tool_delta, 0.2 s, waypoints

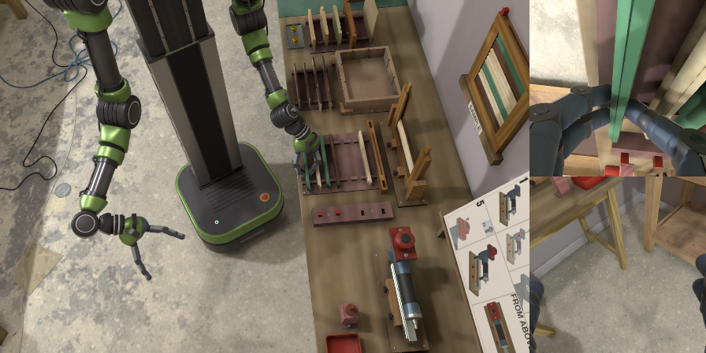R -382 1209 427, 68 56 -48, -61 6 -79, 126, tips 0 -75 146, 12 74 147, -12 74 147. L 58 1367 785, 1 86 -52, 100 3 7, 6, tips 0 12 145, 12 -11 147, -12 -11 147. Base. Camera 1395, -6 87 49, 100 7 0

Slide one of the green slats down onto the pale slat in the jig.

R500500500500500500500 L480510468500500500494t500480490i500516492m500518492 B500500500
